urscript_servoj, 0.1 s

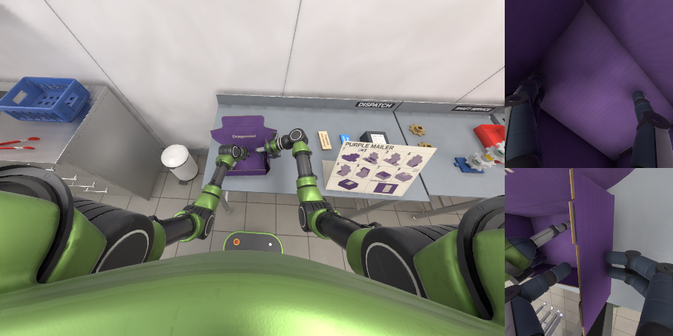R joints -6 15 77 58 -86 85, 574 -33 111, 12 33 -94, 14 -94 -31, 45, tips 0 -32 130, 12 30 130, -12 31 130. L joints -10 9 76 22 -51 134, 570 112 17, 7 9 -99, 70 -71 -1, 126, tips 0 75 145, 12 -74 147, -12 -74 147. Torso joints 731. Base. Camera 94 4 916, 44 3 -90, 7 -100 0
servoj([-0.1016, 0.2674, 1.3471, 1.0182, -1.5045, 1.4756]) # right
rq_move(164) # right
set_thumb([0.000, -0.032, 0.130]) # right
set_index([0.012, 0.030, 0.130]) # right
set_middle([-0.012, 0.031, 0.130]) # right
servoj([-0.1821, 0.1509, 1.3308, 0.3876, -0.8835, 2.3331]) # left
rq_move(0) # left
set_thumb([0.000, 0.075, 0.145]) # left
set_index([0.012, -0.074, 0.147]) # left
set_middle([-0.012, -0.074, 0.147]) # left
set_torso([0.731])
set_base([0.000, 0.000, 0.0000])

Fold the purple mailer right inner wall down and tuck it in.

servoj([-0.1721, 0.2780, 1.3045, 1.0776, -1.4320, 1.4766]) # right
rq_move(166) # right
set_index([0.012, 0.028, 0.130]) # right
set_middle([-0.012, 0.031, 0.131]) # right
servoj([-0.1810, 0.1456, 1.3115, 0.4015, -0.8609, 2.3182]) # left
set_thumb([0.000, 0.076, 0.145]) # left
set_middle([-0.012, -0.070, 0.148]) # left
set_base([0.000, 0.000, -0.0001])
